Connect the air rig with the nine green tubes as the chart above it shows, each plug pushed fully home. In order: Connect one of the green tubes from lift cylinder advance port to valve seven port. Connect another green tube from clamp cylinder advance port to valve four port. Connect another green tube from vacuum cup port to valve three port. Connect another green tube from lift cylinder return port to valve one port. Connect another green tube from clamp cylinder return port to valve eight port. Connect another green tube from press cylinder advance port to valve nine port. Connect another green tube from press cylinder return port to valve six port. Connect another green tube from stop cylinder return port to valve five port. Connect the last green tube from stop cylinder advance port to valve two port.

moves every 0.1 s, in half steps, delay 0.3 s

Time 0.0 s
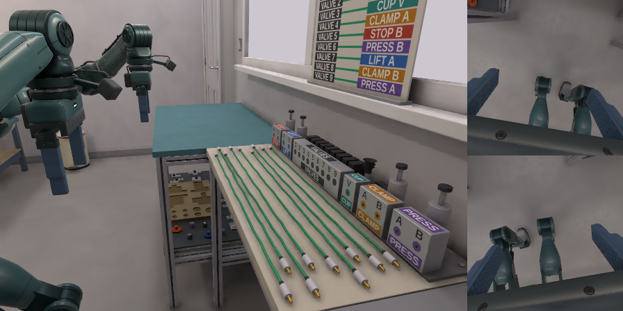C520 R434553364499600500524500403110e426531297 L437550466499600500524500403110e381527505

hold
R500494500 L500494500
R500482500e500482500 L500482500e500482500
R500466500e500466500 L500466500e500466500
R500454500e500456500 L500454500e500456498
R500456500e501458502 L500454500e500458498
R500458500e501460502 L500456500e500460498
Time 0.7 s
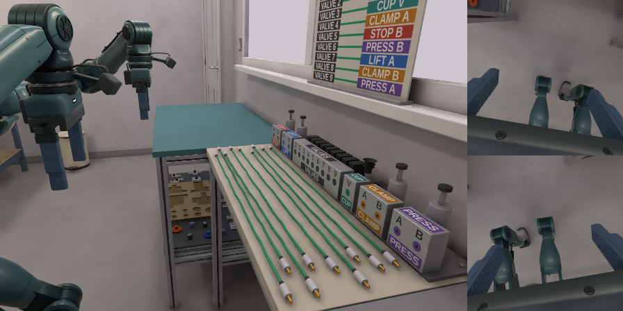C520 R434550364499600500524500403110e426529297 L437547466499600500524500403110e381526505

R500460500e500462500 L500462500e500462500
R500462500e500462500 L500464500e500464500
R500466500e500464500 L500466500e500464500
R500472500e500468498 L500470500e500468502
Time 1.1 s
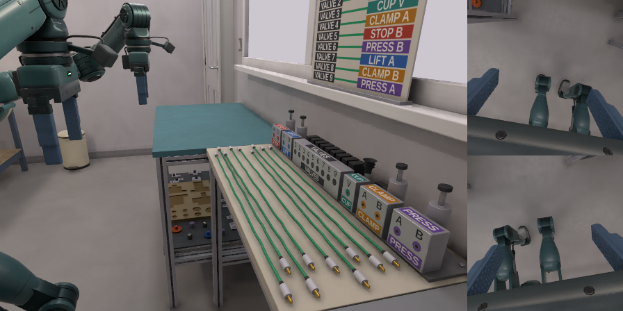C520 R434540364499600500524500403110e426520298 L437537466499600500524500403110e382516505

R500484500e499476496 L500484500e497476503
hold
hold
hold
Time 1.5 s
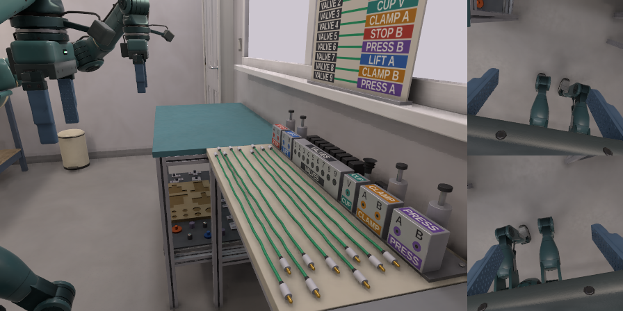C520 R434532364499600500524500403110e426512298 L437530466499600500524500403110e382508505

hold
hold
B503501500
B511502500
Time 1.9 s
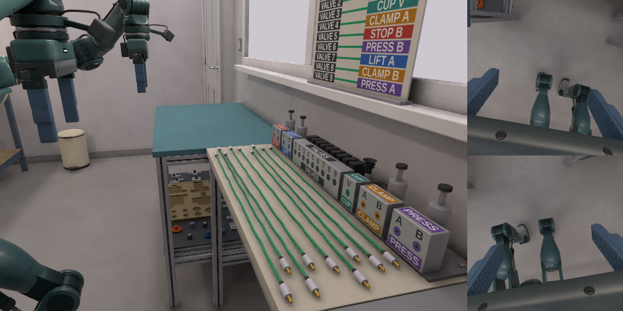C520 R434533364499600500524500403110e426510297 L437530466499600500524500403110e381507505

B520504500
B530505499
B539507499
B546509499
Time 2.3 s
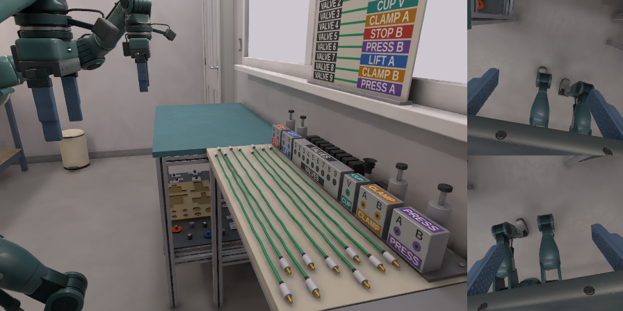C520 R437532366500600500524500403110e428510298 L439530467499600500524500403110e383507506

B552510499
B558511499
B562511499
B564512499
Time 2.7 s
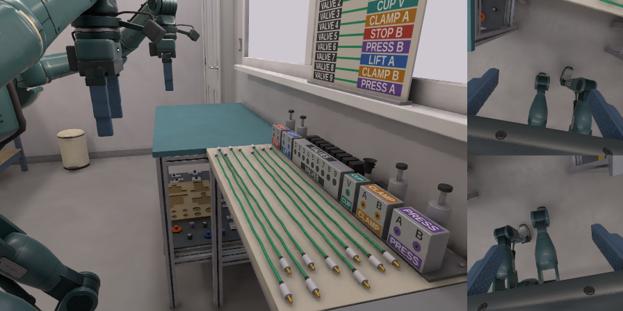C520 R454532373500600500524500403110e443510305 L456530474499600500524500403110e398507513

B566512499
B565512499
B563512499
B561511498
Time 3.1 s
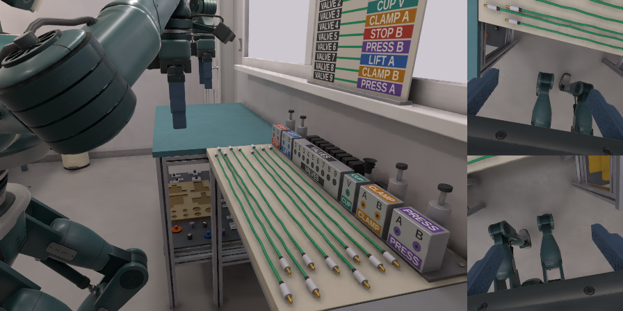C520 R480533384499600500523500403110e468510316 L482530485499600500524500403110e424507524

B557510498
B551510499
L498498500 B545509500
B537507500
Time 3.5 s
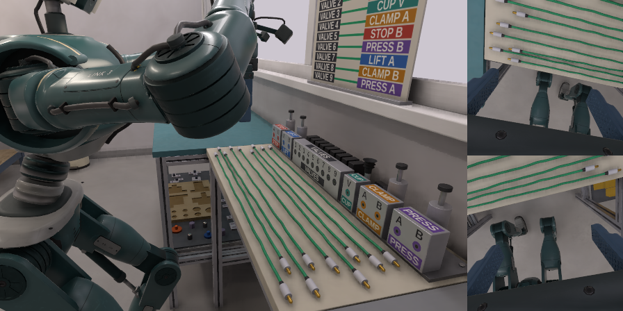C520 R506533395499600500523500403110e493510327 L509530497499600500523500403110e451507535

B528505499
B519503499
B509502500
hold
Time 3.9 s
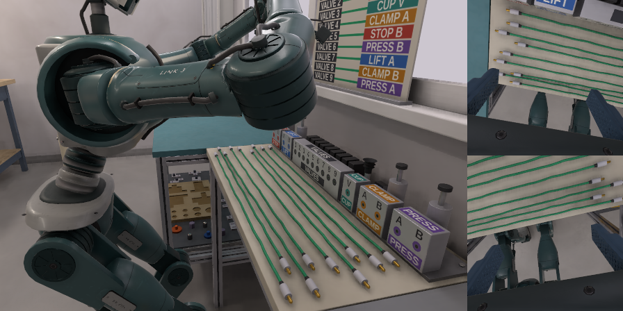C520 R523533403499600500523500403110e512510335 L527531504499600500523500403110e470507544

hold
hold
hold
hold
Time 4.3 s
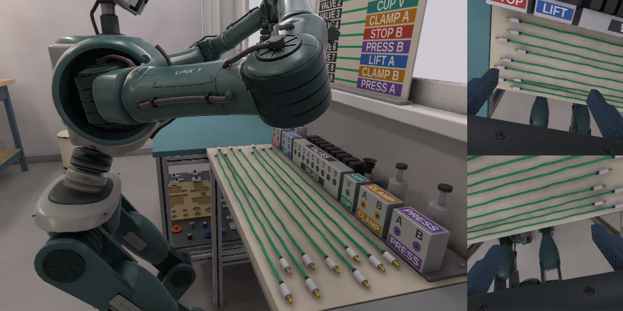C520 R526532404499600500523500403110e517510337 L529530506499600500523500403110e475507546

hold
R511512490500510498460e489498485 L500516508500488498460e489498510
R523528481502522499460e481494469 L502532517499474498460e477498517
R531536474502530499460e472492461 L501538521499468498460e472500522
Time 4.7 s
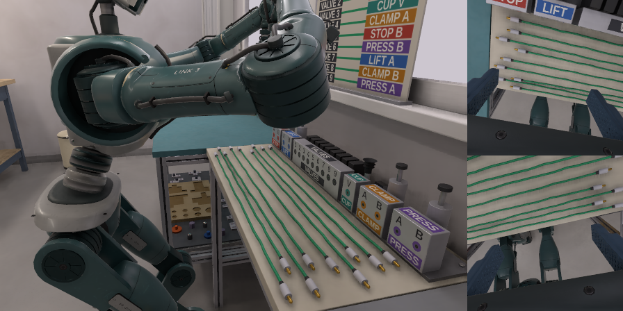C520 R526533404499600500523500403110e517510337 L529530505499600500523500403110e475507546

R536540470503534497460e470490460 L501542521499466496460e473496518
R537542468503536497460e471494464 L501544523499466496460
R536542470503536497460 L501542523497466495460
R538542470503536497460 L502544525497464495460
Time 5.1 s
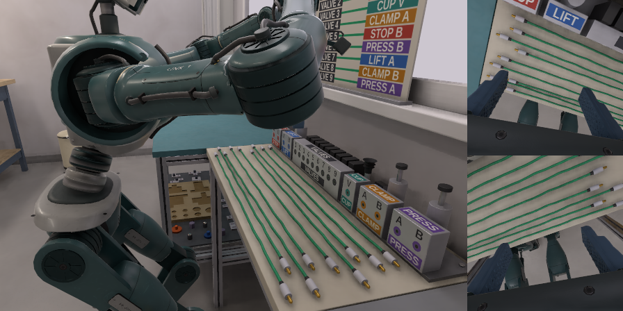C520 R531539400501600501505501400083e513509332 L530537509501600500541499409084e471507549

R538544468503536497460 L502544525499464496460
R537544468503536497500 L501544523499464498467
R537542468503536497500 L501544523499464498500
R537542468503536497500 L502544525499464496500
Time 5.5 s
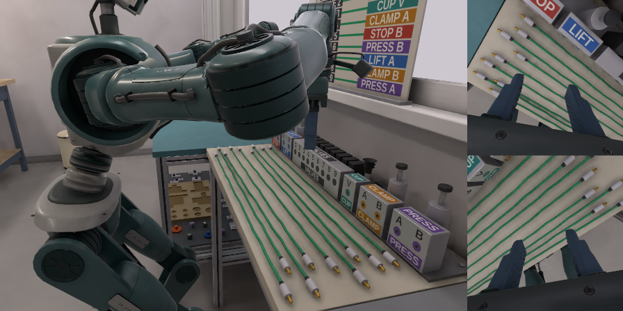C520 R540548393504600503477503403047e508511325 L530547514505600499564496424048e466510553

R537542468503536497500 L500544525499466496500
R537544468503536495500 L500544525499466496500
R537544468503536495500 L503542523499464496500
R538542468503536497500 L502542525499464496500
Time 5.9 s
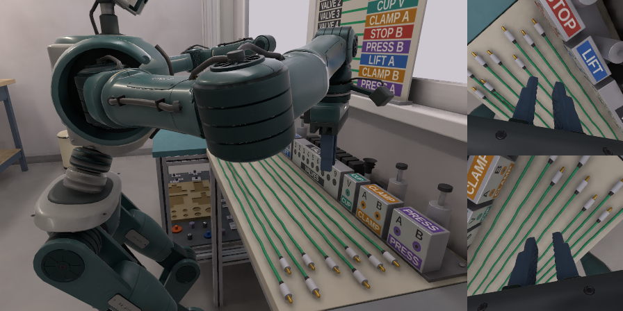C520 R548558386507600503452506413020e505515321 L530557520508600500583494444020e462514556

R537542468503536497500 L502544525499466496500
R537542468503536497500 L500544525499466496500
R537542468503536497500 L500542525499464496500
R537542468503536497500 L500544525499464496500
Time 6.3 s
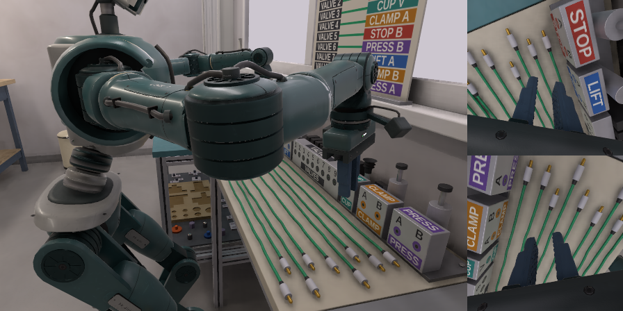C520 R556568378510599503429510430020e503518319 L531566525510599502595491469020e458518558

R539542466503536497500 L502544525497464495500
R539540466503536497500 L502542525497464495500
R536540470503534497500 L501542523499466496500
R528532476503528497500 L500538518501472496500
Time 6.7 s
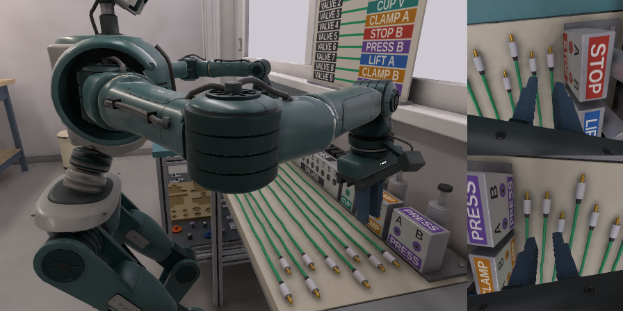C520 R564577371513599502413513452020e502522318 L531576531513599504599488496020e455522559

R521522482501520496500 L500528516500478498500
R511510490500510498500 L500514510498488500500
R503504497
hold
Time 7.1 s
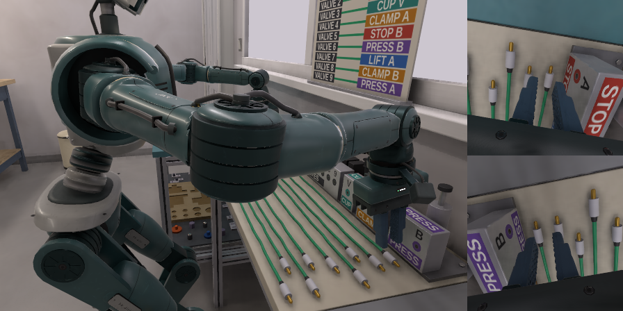C520 R571585365516599500405515474020e503524319 L531585535514599507597485519020e453525560

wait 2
R507512514500500500496 L513512491502498499496
R514524526 L523524481
R514532528 L523534481500498500500
R510530519 L517532488
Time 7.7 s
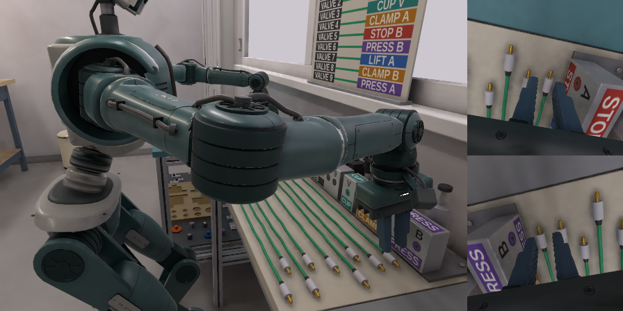C520 R572586364516599500404516477020e503525319 L531586536514599507596485523020e453526560

R504528511 L510528492
R501524502 L503524497
R500520500 L500520500
R500516500 L500516502
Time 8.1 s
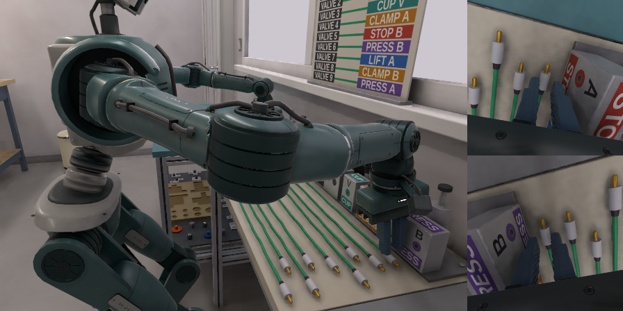C520 R575592369516599500404515477016e507527324 L535592533514599508596484524016e458529557

hold
R500502500 L500502500
hold
hold
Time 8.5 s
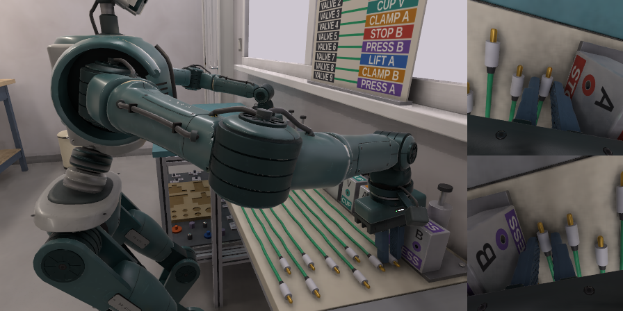C520 R575597369516599500404516477016e507529324 L536597532515599508596484524016e459531557

R500502500500502500484 L500502500500500500484
hold
R500502500500500500500
hold
R498492500 L498492500e500490502
R490474500 L491474496e492482506
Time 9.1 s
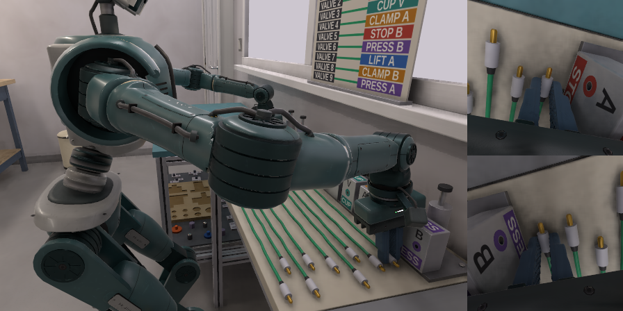C520 R575597369516599500404516478012e507529324 L536597532515599507596484524012e459531557

R474456496 L476456490
R457448492499500504500 L456448485500500502500
R433454486498500508500 L434454482498500508500
R411466479498500510500 L411468479497500512500
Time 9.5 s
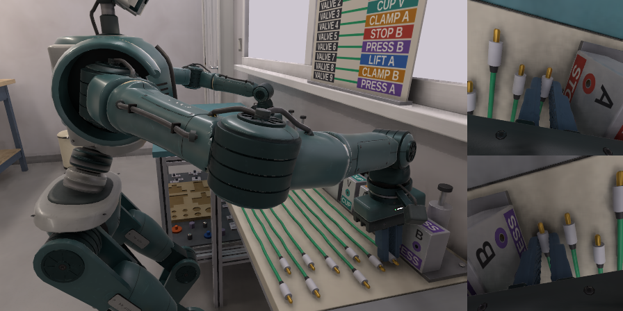C520 R574595369516599500404516478012e507528323 L535595532515599508596484524012e458529557

R397474475497500512500 L397476475497500514500
R393478474497500514500 L393478472497500514500
R391480474496500516500 L392480472497500514500
R391478474496500516500 L390480472497500514500e439482512
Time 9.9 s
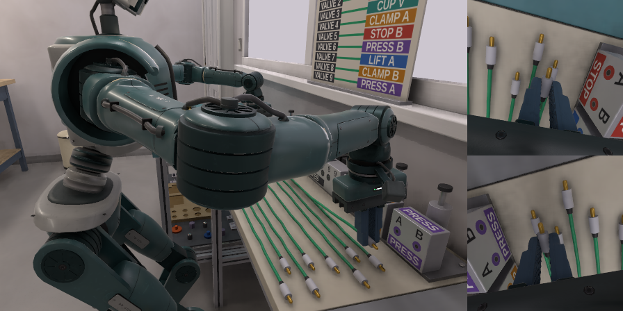C520 R559585366512599499403512477012e498524315 L521585528511599507596488524012e449525561

R395478475497500514500 L393480472497500514500
R401482476499500512500 L401480474497500514500
R416484488499496512500 L422484473497504512500
R438486502498490510500 L448486469498510510500
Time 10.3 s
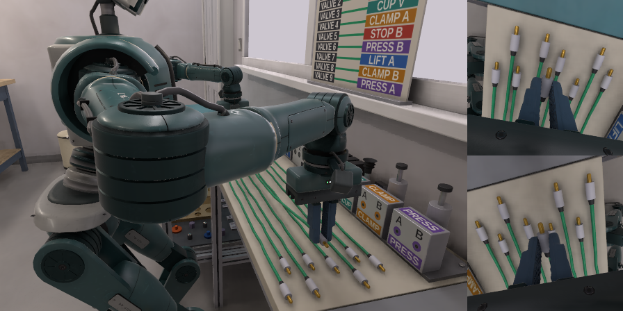C520 R536580361502600496403501477012e484522307 L497580522502600505597497524012e435523565

R461488515497480505500 L473488469498520508500
R477492527499470504500 L493490470499530504500
R494494542500466502500 L510494474500534502500
R507496557500466502500 L524496477498534500500
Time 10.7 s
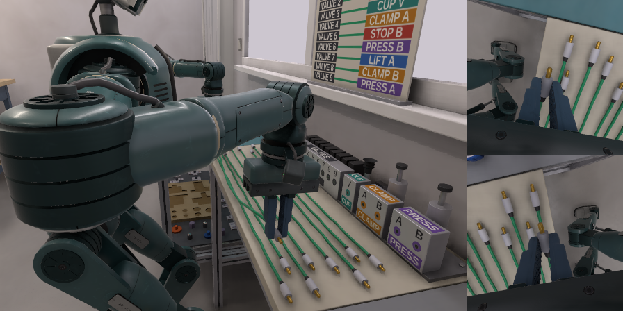C520 R517576358495600495404494474012e473520302 L480576516494600503598505521012e427521565

R517498568502466500500e575500532 L536498486498534500500
R524500572504466499500e577496541 L544500496499534498500
R529500575504464499500 L547502501499536498500
R529502575502464499500 L547502503499536498500
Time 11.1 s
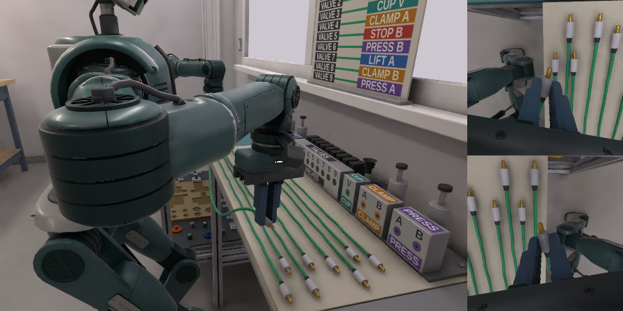C520 R515574367495600493413492451012e482521305 L481574510493600504600507496012e435522565

R530502573502464499500 L547502503499536498500
R530502573502464499500 L547502503499538498500
R528502572502464499500 L547502503499538498500e529496490
R528502572502462499500 L547502501499536496500e527492492
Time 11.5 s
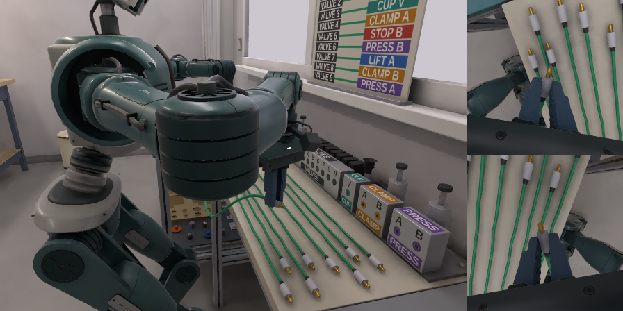C520 R521574383497600494430494429012e499521316 L491575510495600504595506469012e443522563

R528502571502462499500 L545500502499536496500e525496491
R530500571504464499500 L547500503499536498500
R530498573504464499500 L547500503499536498500
R528502572502464499500 L545502502499536498500
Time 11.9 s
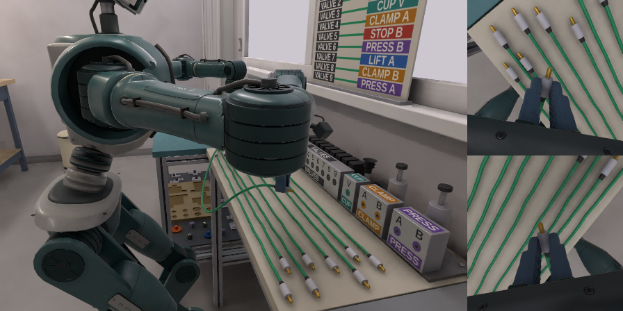C520 R528575400500600495452495412012e512522329 L502575510498600504582504444012e449522561

R528502572502464499500 L545502502499538498500
R528502572502464499500 L547502501500538498500
R530502573502464499500 L547502501500536498500
R530502573502464499500e519492566 L547502503499536498500
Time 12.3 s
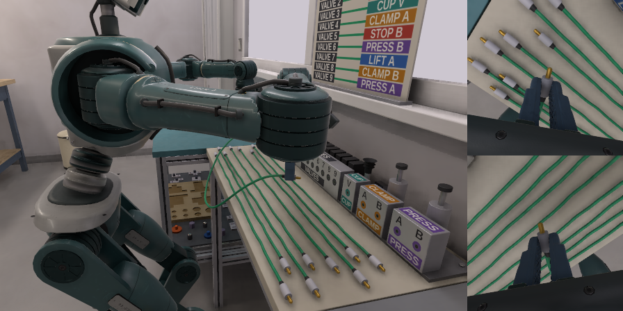C520 R534575416501600497479497402012e521523343 L512575511501600503564502423012e455522559

R529506569502466499500 L547506503499534498500
R531514561502468499500 L546514505499530498500
R533528543502478499500 L542526506499522498500
R535540525 L538538505
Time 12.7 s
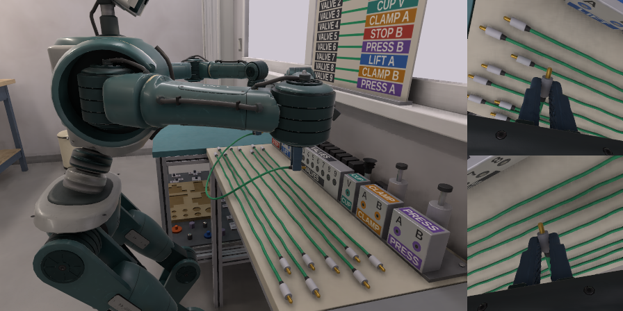C520 R541576432502600499507499400012e526523358 L522576511503600502539500408012e461523556

R530538511 L531538507
R521530505 L521530505
R512518503 L512518503
hold
